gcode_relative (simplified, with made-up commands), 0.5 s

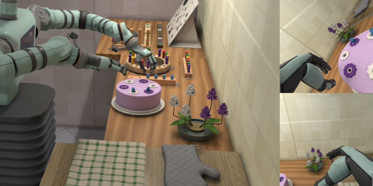R 441 -211 284, 33 69 -64, 93 -34 12, 81, tips 13 -10 103, 18 89 104, 3 90 105. L 554 218 126, 29 -6 -96, -87 41 -29, 24, tips 12 -21 104, 20 -58 106, 6 -58 105. Base. Camera 596 -1657 857, -4 91 -41, 100 6 4

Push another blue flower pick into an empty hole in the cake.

T2 G91 G1 X-2.3 Y113.9 Z-25.3 A-1.8 B2.0 C-4.2 S23.4
